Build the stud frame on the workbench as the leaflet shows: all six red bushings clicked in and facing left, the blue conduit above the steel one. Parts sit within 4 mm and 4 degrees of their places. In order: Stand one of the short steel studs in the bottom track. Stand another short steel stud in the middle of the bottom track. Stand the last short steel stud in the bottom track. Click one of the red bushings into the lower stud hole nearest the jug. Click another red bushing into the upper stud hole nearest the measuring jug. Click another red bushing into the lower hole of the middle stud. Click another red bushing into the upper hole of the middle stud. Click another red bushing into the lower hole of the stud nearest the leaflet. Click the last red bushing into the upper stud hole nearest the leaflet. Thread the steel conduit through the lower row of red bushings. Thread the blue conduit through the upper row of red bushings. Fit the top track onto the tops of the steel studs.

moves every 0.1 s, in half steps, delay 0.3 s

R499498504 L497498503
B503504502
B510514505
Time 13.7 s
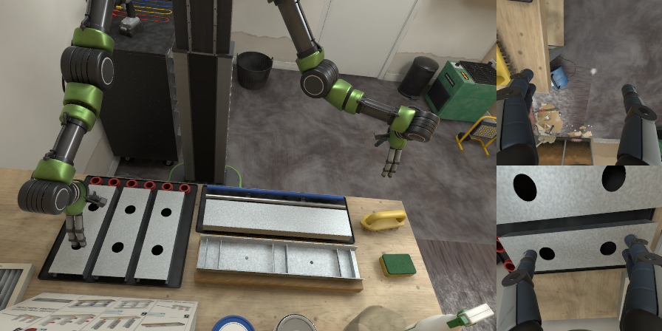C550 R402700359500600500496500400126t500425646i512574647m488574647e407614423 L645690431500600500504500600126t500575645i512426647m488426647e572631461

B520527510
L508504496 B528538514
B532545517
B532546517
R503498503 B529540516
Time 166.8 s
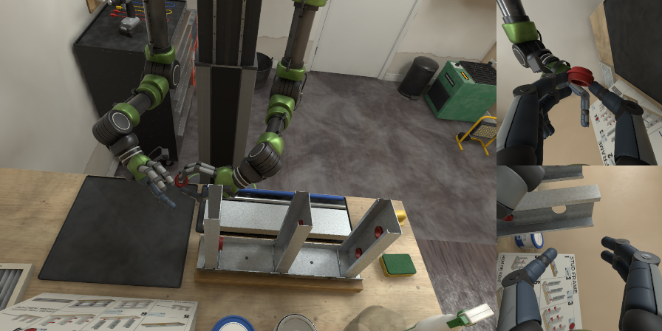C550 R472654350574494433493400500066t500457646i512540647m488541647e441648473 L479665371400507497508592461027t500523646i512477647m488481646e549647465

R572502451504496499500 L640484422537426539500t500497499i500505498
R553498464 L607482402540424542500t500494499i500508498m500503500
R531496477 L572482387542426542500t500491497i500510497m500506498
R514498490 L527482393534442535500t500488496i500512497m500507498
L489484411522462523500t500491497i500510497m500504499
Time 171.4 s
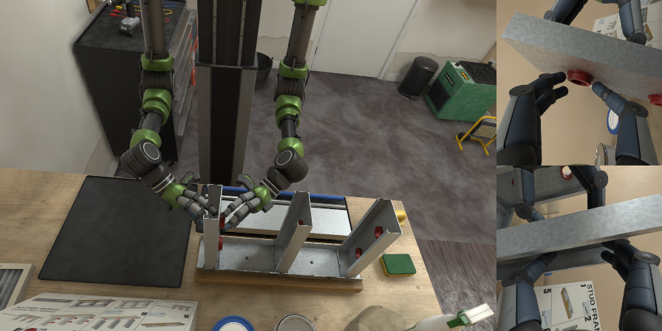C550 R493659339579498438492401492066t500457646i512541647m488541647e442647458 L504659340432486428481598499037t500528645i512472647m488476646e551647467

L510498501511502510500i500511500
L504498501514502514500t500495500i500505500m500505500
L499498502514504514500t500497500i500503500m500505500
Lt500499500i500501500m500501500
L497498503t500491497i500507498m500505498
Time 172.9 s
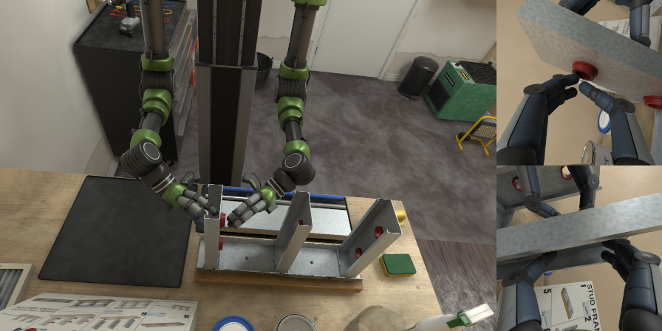C550 R493659338579498438492401492066t500457646i512541647m488541647e442647458 L506659340432487428471595510007t500512644i512488646m488488646e551647464

R522498504 L475498504t500504502i500497502
Lt500505503
R520498503t500499500 Lt500506503
R514498503i500497501 L489496502t500507503i500498502
R506498502 L497496501t500509503i500498502
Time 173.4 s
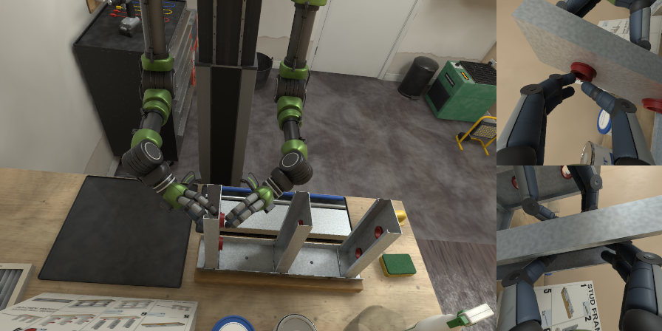C550 R493659338578498438492401492066t500459645i512543646m488541647e442647458 L505659340433487427470595510008t500511644i512487645m488486646e551647465

R499498502i500496502 L506496500
R493498502 L513496500t500510503i500497502
R489498502500498500500t500499500 L519498500t500509503
R487498502 L523500502i500501500
Rt500501500i500500499 L521500501t500499499i500501499
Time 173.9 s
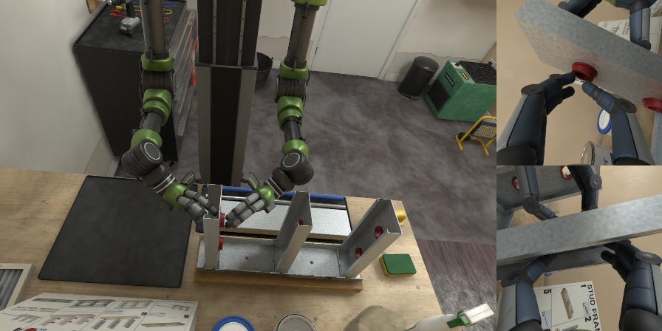C550 R493659339579498438492401492066t500458645i512541647m488541647e442647458 L506659340432487428471595510013t500516646i512485647m488486646e551647465

Rt500501500i500501499 Lt500495498
Ri500502499
Lt500496499
hold
hold
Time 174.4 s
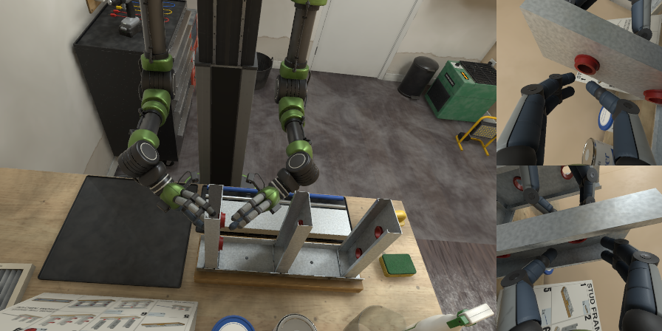C550 R491659338579498439492401492065t500458645i512540647m488541647e442647458 L510659340432487428471595511014t500517646i512486647m488486646e552647464

hold
hold
R495498507 L504498508t500501500i500499500m500499500
R472498524 L525504532501500498500t500510500i500491500m500490500
R445502546502500501500t500504500i500496500m500496500 L552512563503498492500t500518500i500483500m500482500
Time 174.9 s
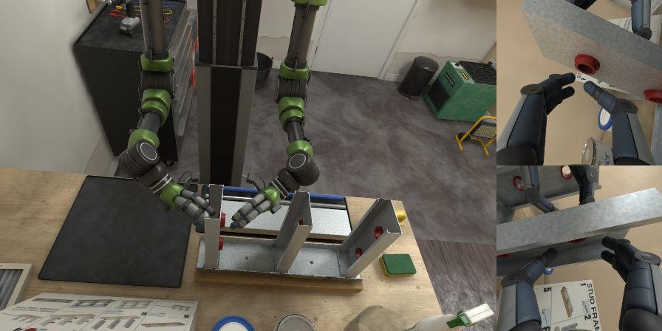C550 R491659338579498439492401492066t500458645i512541646m488541647e442647458 L510659340432487428471595510012t500515645i512486647m488486646e552647464

R425514573516504503500t500512500i500488500m500488500 L581524594511494481500t500524500i500476500m500475500
R420532595531508509500t500512500i500488500m500488500 L601532616521490469500t500521500i500478500m500478500
R431556611550512514500t500512500i500488500m500488500 L617542620531486460500m500486500
R445578620564514518500t500504499i500497499m500496499 L628550611539482455500
R461594628570518523500t500518494i500486496m500485496 L640556590544476452500
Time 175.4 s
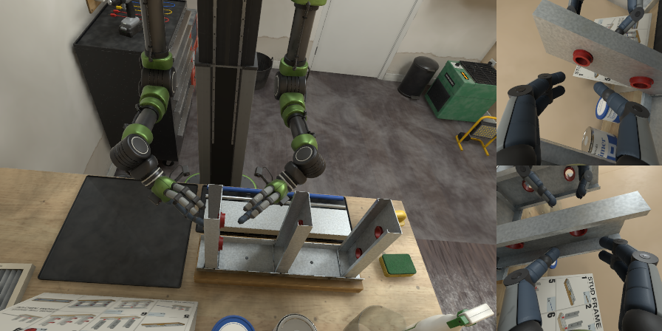C550 R482661347578503438493401486048t500467645i512533647m488532647e441648466 L520663351432496426478596514057t500538646i512464647m488464647e552648476

R475602631571522527500t500504500i500495500m500496500 L652558568546472453500i500499500
R490602636563526531500i500497501 L660558550546468455500
R501598642554528532500t500507499i500494500m500494499 L666554540543466456500
R503596647548530532500t500523490i500482494m500481493 L670550536541464457500
R499596646549532530500t500497501i500501501m500501501 L670548536539462461500
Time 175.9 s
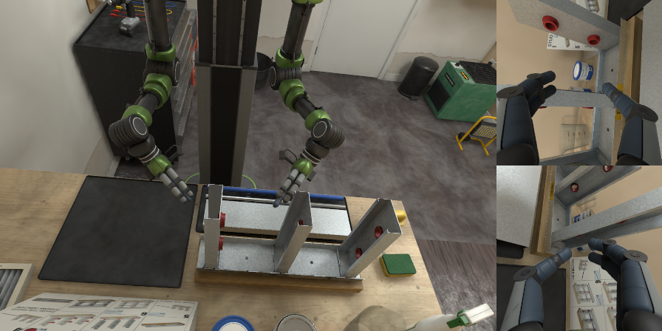C550 R474679371567541438502416446027t500478644i512522646m488522646e442648482 L547674368448535422503592540070t500544646i512457647m488457647e549648486

R495604628558532523500 L669548538539460463500
R494608602565530514500m500512504 L669550538536460464500
R494586566552522508500i500505501 L667550538536460464500
L665554537540460465500
L658564532549458469500
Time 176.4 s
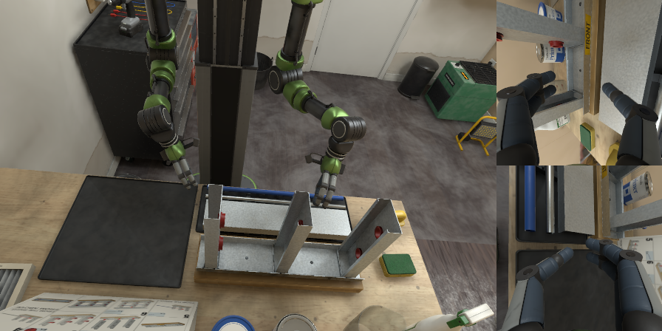C550 R473699397544573448501441419026t500478645i512521647m488521647e438645498 L580684375480564426512576563070t500544646i512457647m488457647e550648481

R500506506504502499500 L641572527554460474500
L600556518545470482500
L558532510
L523512506
hold
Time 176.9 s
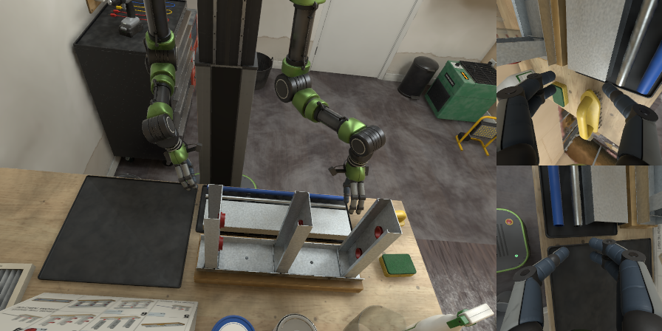C550 R473706402541580456497453412030t500476645i512523647m488523647e438645496 L609697382510585448505552585070t500544646i512457647m488457647e557647469

hold
hold
L502520501500498500500
L504542499
L503556499
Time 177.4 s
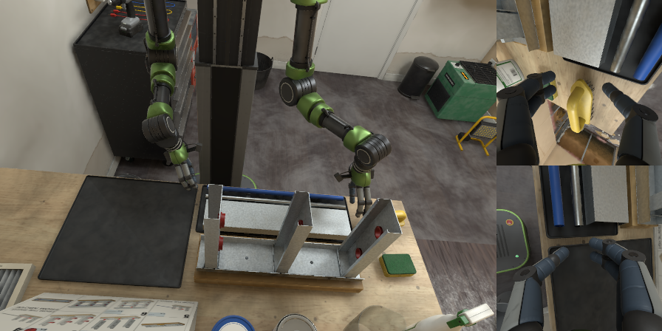C550 R473706402541580456497453412030t500476645i512523647m488523647e438645496 L612699382514587453503547588070t500544646i512457647m488457647e558647466

L496554499
L481538500
L465522503
L452508504
L446502504
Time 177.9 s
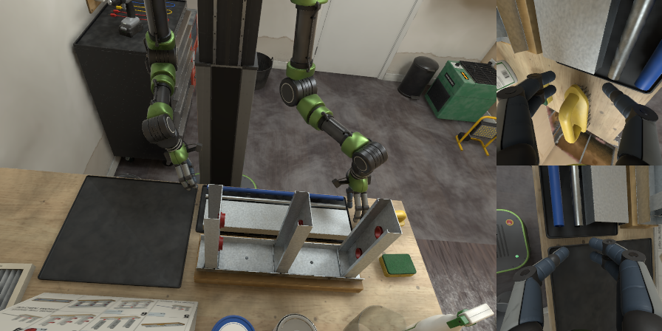C550 R473706402541580456497453412030t500476645i512523647m488523647e438645496 L612708382514587453503547588070t500544646i512457647m488457647e559647466

L445500506
L448494503
L463474504
L478450503
L480428503
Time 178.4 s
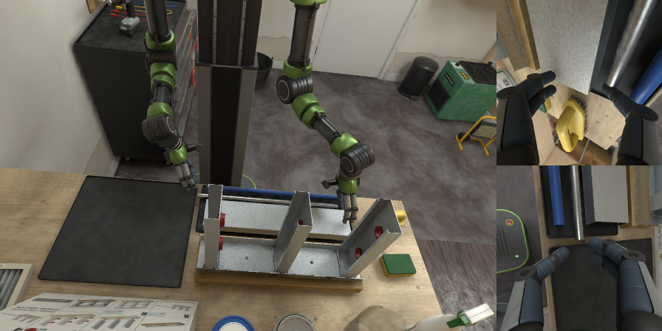C550 R473706402541580456497453412030t500476645i512523647m488523647e438645496 L603709382514587453503547588070t500544646i512457647m488457647e555648470

L473420503
L473438503
L482462502
hold
hold
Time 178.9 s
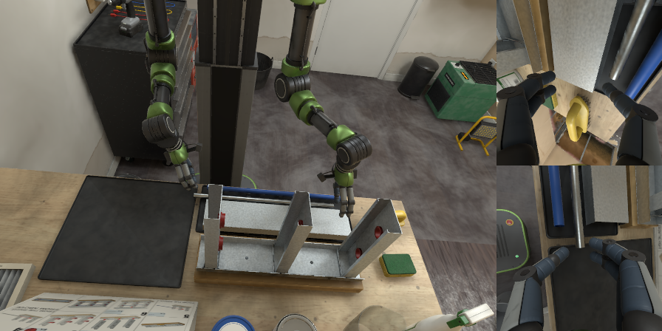C550 R473706402541580456497453412030t500476645i512523647m488523647e438645496 L598698382514587453503547588070t500544646i512457647m488457647e554648472

hold
R499498502
R500500500 L499498504t500496500i500504500m500504500
R509514493 L488498509497500501500t500488500i500512500m500512500
R518530485 L476496515497498503500i500512500m500512500
R523538478 L466496518496498505500t500488500i500512500m500512500
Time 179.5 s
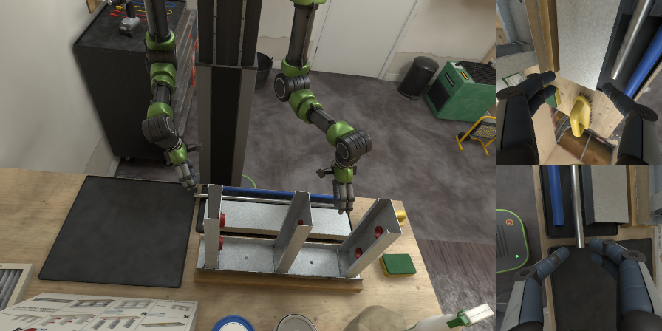C550 R473706402541580456497453412030t500476645i512523647m488523647e438645496 L597696382514587453503547588069t500544646i512458647m488458647e554648472

R523538478 L463494521495498507500t500499500i500501500m500501500
R519534481 L460496522495498507500t500493498i500505499m500505499
R515528486t500504500i500496500m500495500 L460496522495496507500t500496500i500504500m500503500
R510518491t500505500i500495500 L460496522495496507500t500495500i500505500m500505500
R505510498i500495500m500495500 L460496522495496507500t500497500i500505500m500504500
